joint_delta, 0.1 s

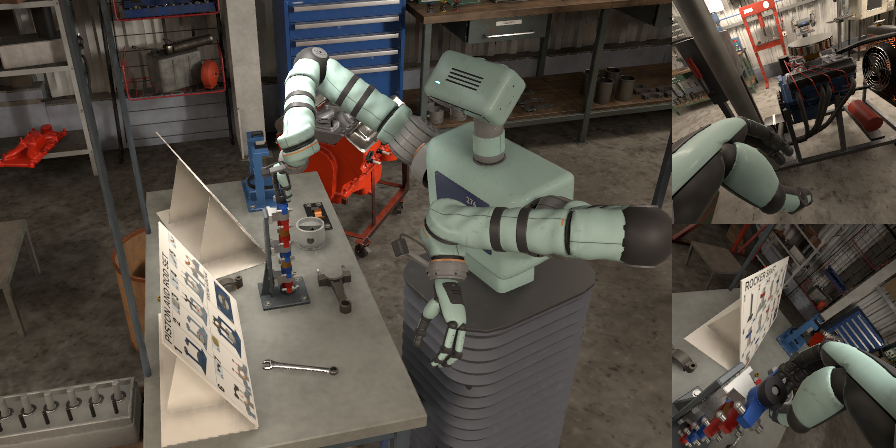R joints 133 76 -112 122 -129 139 -74, 396 -301 288, 0 -1 -100, -14 -99 1, 16, tips 6 27 103, 21 59 106, 5 54 105. L joints 144 89 -120 130 -144 121 -63, 449 340 337, 48 -1 -88, -1 -100 1, 38, tips 13 -14 105, 20 -65 105, 5 -64 106. Torso joints 218. Base. Camera 957 972 1074, -41 -74 -53, -87 49 -2

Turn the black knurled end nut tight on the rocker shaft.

R486480504456523531543485t514520493i496480493m500487495 L498500500498500497500501i500501500
